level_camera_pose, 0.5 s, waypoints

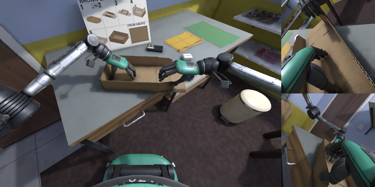R 121 362 314, -59 80 1, -80 -59 2, 55, tips 16 12 124, 21 81 125, 4 82 125, -13 82 121, -27 85 109. L -97 423 399, 3 100 1, -100 3 3, 96, tips 15 13 123, 21 -106 124, 4 -106 125, -13 -107 121, -28 -104 102. Base. Head 0 44. Camera 1218, 0 82 57, 100 0 0
R530590329441580501420441502055t500500500i500500500m500500500r500500500l500500500 L476606350503600501400503503096t500500500i500500500m500500500r500500500l500500500 B500500500 E500500

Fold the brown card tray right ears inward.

R525590339441581501419441502055t499500500i500499500r500499500 L476607350503600500400503504096t500496501i500499499m499497499
